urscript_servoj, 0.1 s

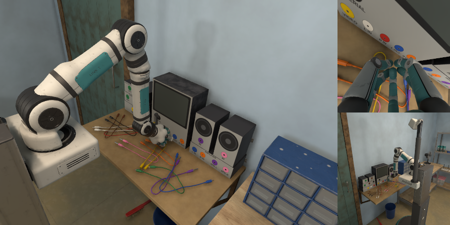R joints 3 55 123 -2 -43 107, 604 -17 70, 70 -1 -71, -22 -95 -21, 7, tips 0 -16 147, 14 -5 147, 10 13 147, -3 1 139, -16 2 146. Torso joints 894. Base. Camera -96 -623 853, 63 55 -55, 69 -72 7
servoj([0.0466, 0.9586, 2.1436, -0.0422, -0.7431, 1.8762])
rq_move(243)
set_thumb([0.000, -0.016, 0.147])
set_index([0.014, -0.005, 0.147])
set_middle([0.010, 0.013, 0.147])
set_ring([-0.003, 0.001, 0.139])
set_little([-0.016, 0.002, 0.146])
set_torso([0.894])
set_base([0.000, 0.000, 0.0000])

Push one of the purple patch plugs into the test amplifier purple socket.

servoj([0.0359, 0.9990, 2.0489, -0.0325, -0.6907, 1.8795])
rq_move(231)
set_index([0.015, -0.005, 0.147])
set_middle([0.009, 0.013, 0.146])
set_ring([-0.009, 0.013, 0.146])
set_little([-0.016, -0.001, 0.147])
set_base([0.000, 0.000, 0.0003])
